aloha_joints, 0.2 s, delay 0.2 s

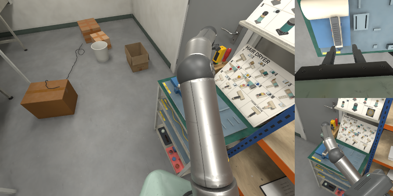R joints -36 54 -45 63 -144 -76 42, 678 158 1010, 1 0 -100, -74 -68 -1, 44. Torso joints 541. Camera 2 179 1546, 58 24 -78, 38 -92 0
[-0.620, 0.947, -0.788, 1.096, -2.505, -1.318, 0.741, 0.40, 0.541]

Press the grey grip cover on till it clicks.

done
